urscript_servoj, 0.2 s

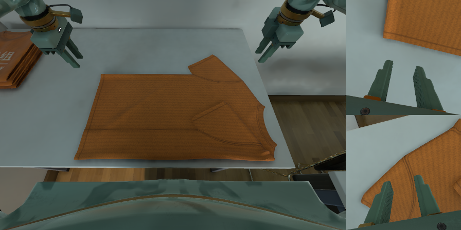R joints 100 51 -82 89 -131 112 -89, 577 -311 148, 8 0 -100, -100 -1 -8, 32. L joints 91 55 -71 95 122 -120 -12, 554 331 146, 8 0 -100, -100 0 -8, 32. Torso joints 238. Base. Head 0 63. Camera 175 0 471, 45 0 -89, 0 -100 0
servoj([1.7384, 0.8896, -1.4344, 1.5602, -2.2928, 1.9584, -1.5535]) # right
rq_move(180) # right
servoj([1.5903, 0.9661, -1.2367, 1.6584, 2.1318, -2.0865, -0.2037]) # left
rq_move(182) # left
set_torso([0.238])
set_base([0.000, 0.000, 0.0000])
set_head([-0.0008, 1.0983])

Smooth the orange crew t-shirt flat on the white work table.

servoj([1.7389, 0.8880, -1.4348, 1.5596, -2.2934, 1.9591, -1.5528]) # right
servoj([1.5885, 0.9662, -1.2358, 1.6563, 2.1302, -2.0849, -0.2070]) # left
set_base([0.017, 0.001, 0.0000])
